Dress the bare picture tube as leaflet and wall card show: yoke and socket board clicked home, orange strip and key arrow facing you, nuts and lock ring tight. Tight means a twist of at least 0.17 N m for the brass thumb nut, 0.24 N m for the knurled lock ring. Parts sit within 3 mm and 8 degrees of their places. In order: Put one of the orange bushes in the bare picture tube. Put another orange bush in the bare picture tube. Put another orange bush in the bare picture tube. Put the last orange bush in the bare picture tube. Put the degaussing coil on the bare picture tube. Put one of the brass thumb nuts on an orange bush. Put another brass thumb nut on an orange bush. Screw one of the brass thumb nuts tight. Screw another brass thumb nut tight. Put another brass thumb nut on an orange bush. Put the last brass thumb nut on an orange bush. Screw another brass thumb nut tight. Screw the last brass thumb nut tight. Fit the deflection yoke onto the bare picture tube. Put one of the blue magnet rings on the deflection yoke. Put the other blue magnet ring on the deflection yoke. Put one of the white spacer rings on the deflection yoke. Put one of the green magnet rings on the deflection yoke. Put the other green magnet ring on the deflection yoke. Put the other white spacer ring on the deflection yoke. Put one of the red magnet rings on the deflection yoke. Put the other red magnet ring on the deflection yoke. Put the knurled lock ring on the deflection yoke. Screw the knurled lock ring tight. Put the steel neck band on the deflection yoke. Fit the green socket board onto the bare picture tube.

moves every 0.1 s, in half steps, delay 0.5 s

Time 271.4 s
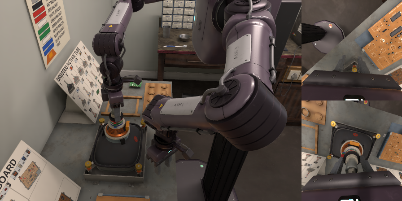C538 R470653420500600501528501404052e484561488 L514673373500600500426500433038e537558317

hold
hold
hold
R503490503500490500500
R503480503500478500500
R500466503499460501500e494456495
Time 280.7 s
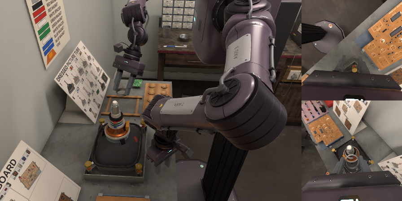C538 R472631425470584455416499554044e489564530 L514673373500600500426500433038e537558317

hold
hold
R501506501503500497500
R500518503507500496500
R499530501511500494500
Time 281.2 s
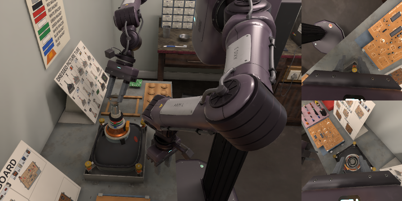C538 R469632418470584455416500554044e488565524 L514673373500600500426500433038e537558317

R500538500511500494500
R501540501508500494500
R501538501507500496500
R501530501506500497500
R503522503
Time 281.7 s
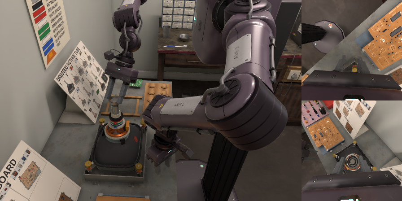C538 R469635418472586458416500554044e487566521 L514673373500600500426500433038e537558317

R503510503501500499500
hold
R501498501
hold
hold
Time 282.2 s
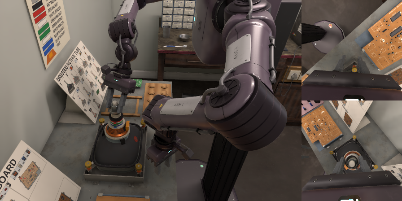C538 R468645418477591464416500554044e486569516 L514673373500600500426500433038e537558317

hold
hold
R502496504
hold
R503498503
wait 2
R503502503
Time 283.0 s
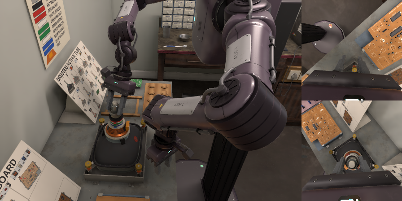C538 R468646418477591465416500554044e486569516 L514673373500600500426500433038e537558317

R503504503
R503502506
R506500508499500501500
R504502507497500503500
R504504504493500504500
R504506504489500506500
R504504504488498507500
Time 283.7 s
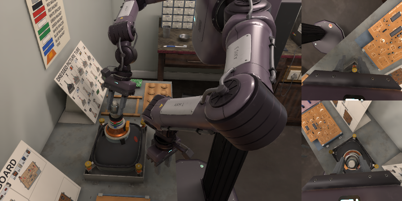C538 R469647418477591465416500554044e486569516 L514673373500600500426500433038e537558317

R503504503489500506500
R501506501492500506500
R501508501
R501508501
hold
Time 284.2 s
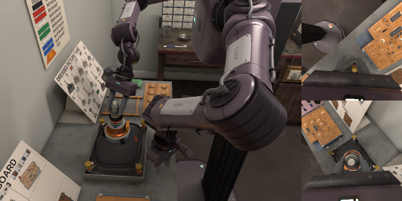C538 R469648419473587459416500554044e489572522 L514673373500600500426500433038e537558317

hold
hold
R503498503500500500510
hold
R501498501
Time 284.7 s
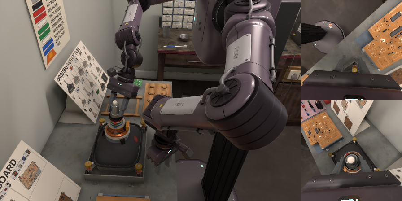C538 R469650419470584455416499554044e490573524 L514673373500600500426500433038e537558317

hold
hold
hold
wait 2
R507498512
R516494526
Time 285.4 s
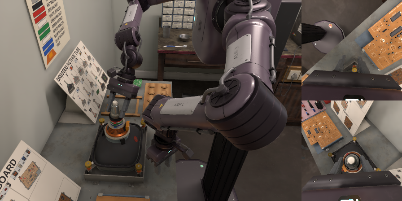C538 R469650418470584455416499554054e490573524 L514673373500600500426500433038e537558317

R531488546
R540488565500502500538
R534500581501510499500
R523514590503518497500
R515528601504524496500e543492568
R509538613505526494500e553490572
R507542621505528494500e562488569
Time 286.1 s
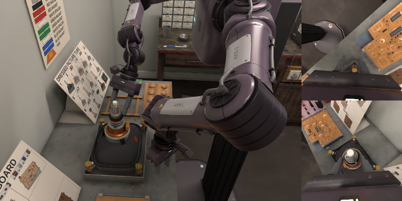C538 R473649426470584455416499554054e494572534 L513673373500600500426500433038e537558317

R508544623505530494500e566488564
R507544621505530494500
R504546622505528494500
R504546619505528494500
R504546619504530493500
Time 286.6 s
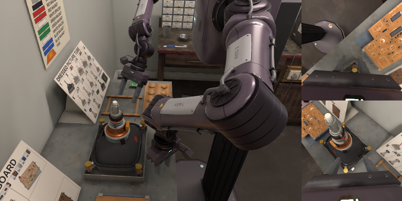C538 R478655453465587465428500570085e508570554 L513673373500600500426500433038e537558317

R504546619504530493500
R504546619504528493500
R505546617504528493500
R505546617503530491500
R505548617503530491500
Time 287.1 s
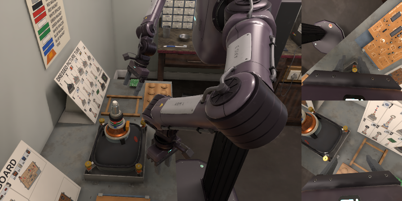C538 R479667484463590478448500586092e523567565 L514673373500600500426500433038e537558317

R504548616503528491500e507494504
R504548616501528493500
R504546613501528493500
R508542603501526493500
R504534583501522496500
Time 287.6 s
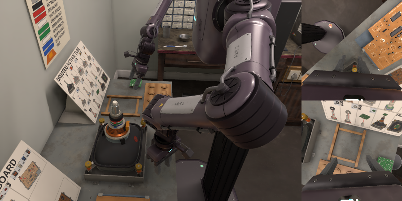C538 R480681520466594492477500597092e537563572 L514673373500600500426500433038e537558317

R503524558501514496500
R503514535500508497500
R502506516
R503500503
hold
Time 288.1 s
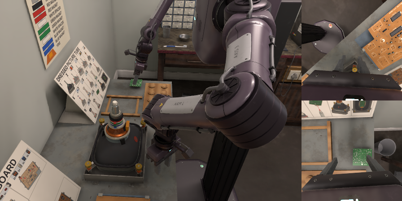C538 R481693548472596500501500600092e537564572 L513673373500600500426500433038e537558317

hold
hold
hold
R500498497
R501498496
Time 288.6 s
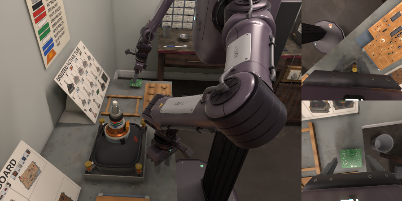C538 R481698558474597502509500600092e536566571 L514673373500600500426500433038e537558317

hold
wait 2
R503506497
R504514493
R504520496
R503520500
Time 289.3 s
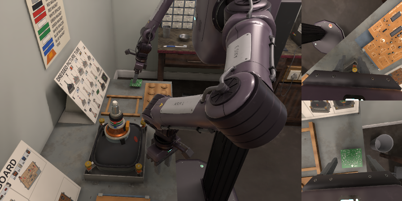C538 R481697557474597502509500600092e536566571 L514673373500600500426500433038e537558317

R501522499
R503526500
R501522499
R501514499
R501508499
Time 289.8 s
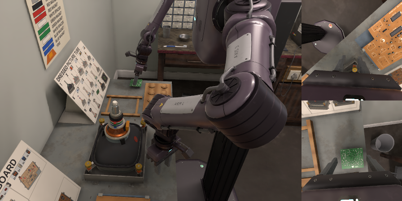C538 R481702556474597502509500600092e534568570 L514673373500600500426500433038e537558317

hold
hold
R503496500500500500478
hold
R500498500
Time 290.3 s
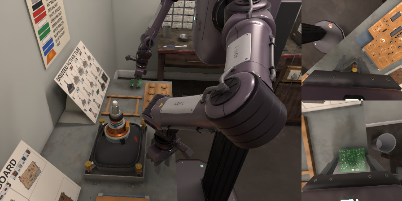C538 R481707556474597502509500600092e532572568 L514673373500600500426500433038e537558317

hold
hold
hold
hold
hold
R503488500
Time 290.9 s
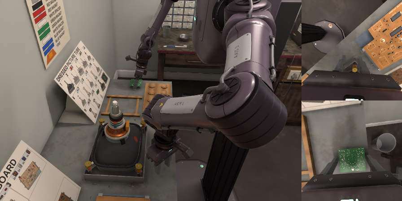C538 R481707556474597502509500600089e532572568 L514673373500600500426500433038e537558317

R503474494
R501458476
R497448453
R495436427
R493428405e496476504
R492428397
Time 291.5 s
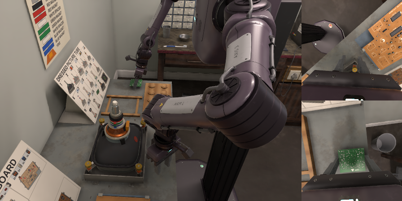C538 R481705556474597502509500600079e533570569 L513673373500600500426500433038e537558317

R492428394500498500500
R492430394
R492432394
R491434393
R492434391501498499500e428512463
